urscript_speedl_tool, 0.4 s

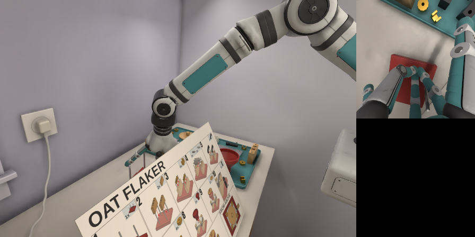R -49 414 615, -6 98 19, 50 20 -84, 0, tips 0 -6 145, 109 -35 132, 7 5 151, -7 6 151, -109 -35 132. Base. Camera 1259, 1 36 93, 100 -4 0

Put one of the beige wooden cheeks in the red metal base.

speedl(in_tool([0.001, -0.010, -0.044, 0.00, 0.00, 0.00]), a=5)
rq_move(255)
set_thumb([0.000, 0.008, -0.005])
set_index([-0.013, 0.003, 0.011])
set_middle([-0.005, -0.006, -0.005])
set_ring([0.006, -0.007, -0.005])
set_little([0.013, 0.003, 0.011])
set_base([0.000, 0.000, 0.000])
